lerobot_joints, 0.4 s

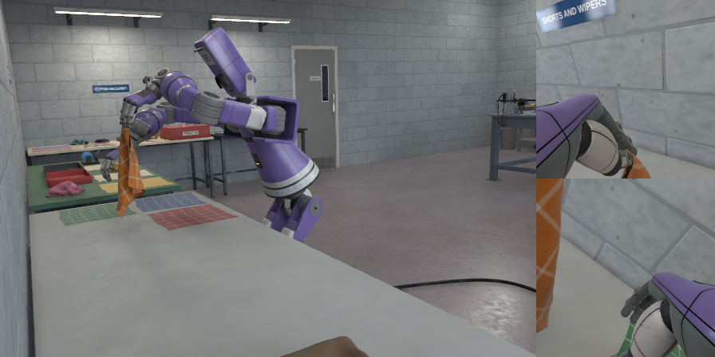R joints 129 49 -108 107 57 -53 67, 591 -153 973, 8 7 -99, 99 10 9, 51, tips 15 14 125, 21 80 125, 4 80 125, -13 80 121. L joints 127 22 -71 104 47 -109 113, 579 26 1197, 43 -24 -87, -74 -64 -20, 0, tips 14 -44 123, 21 -51 126, 3 -46 125, -13 -47 122. Torso joints 412. Base. Camera 908 1641 1257, -48 -86 -18, -87 49 -5
{"right_j1.pos": 129.2, "right_j2.pos": 49.2, "right_j3.pos": -108.2, "right_j4.pos": 106.9, "right_j5.pos": 57.3, "right_j6.pos": -53.1, "right_j7.pos": 67.1, "right_grip.pos": 53, "right_thumb_x.pos": 14.5, "right_thumb_y.pos": 13.7, "right_thumb_z.pos": 124.7, "right_index_x.pos": 21.4, "right_index_y.pos": 80.0, "right_index_z.pos": 125.2, "right_middle_x.pos": 3.6, "right_middle_y.pos": 79.8, "right_middle_z.pos": 125.4, "right_ring_x.pos": -12.6, "right_ring_y.pos": 80.4, "right_ring_z.pos": 121.4, "left_j1.pos": 127.4, "left_j2.pos": 21.6, "left_j3.pos": -70.6, "left_j4.pos": 103.6, "left_j5.pos": 46.6, "left_j6.pos": -109.3, "left_j7.pos": 112.6, "left_grip.pos": 0, "left_thumb_x.pos": 13.5, "left_thumb_y.pos": -43.9, "left_thumb_z.pos": 123.5, "left_index_x.pos": 21.0, "left_index_y.pos": -50.6, "left_index_z.pos": 125.7, "left_middle_x.pos": 3.2, "left_middle_y.pos": -46.0, "left_middle_z.pos": 125.2, "left_ring_x.pos": -12.9, "left_ring_y.pos": -47.1, "left_ring_z.pos": 121.9, "t1.pos": 412.0, "forward.pos": 0.0, "left.pos": 0.0, "turn_left.pos": 0.0}

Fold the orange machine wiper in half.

{"right_j1.pos": 130.3, "right_j2.pos": 49.1, "right_j3.pos": -108.9, "right_j4.pos": 107.1, "right_j5.pos": 57.8, "right_j6.pos": -53.0, "right_j7.pos": 67.2, "right_grip.pos": 54, "right_thumb_x.pos": 14.7, "right_thumb_y.pos": 14.3, "right_thumb_z.pos": 124.7, "right_index_x.pos": 21.3, "right_index_y.pos": 80.2, "right_index_z.pos": 125.2, "right_middle_x.pos": 3.7, "right_middle_y.pos": 79.0, "right_middle_z.pos": 125.3, "right_ring_x.pos": -12.6, "right_ring_y.pos": 79.9, "right_ring_z.pos": 121.4, "left_j1.pos": 133.7, "left_j2.pos": 17.4, "left_j3.pos": -75.7, "left_j4.pos": 95.4, "left_j5.pos": 55.8, "left_j6.pos": -112.0, "left_j7.pos": 124.0, "left_grip.pos": 0, "left_thumb_x.pos": 20.1, "left_thumb_y.pos": -76.0, "left_thumb_z.pos": 105.2, "left_index_x.pos": 19.0, "left_index_y.pos": -28.3, "left_index_z.pos": 114.7, "left_middle_x.pos": 5.4, "left_middle_y.pos": -36.1, "left_middle_z.pos": 118.9, "left_ring_x.pos": -12.9, "left_ring_y.pos": -47.1, "left_ring_z.pos": 121.9, "t1.pos": 408.7, "forward.pos": 0.0, "left.pos": 0.1, "turn_left.pos": 0.0}
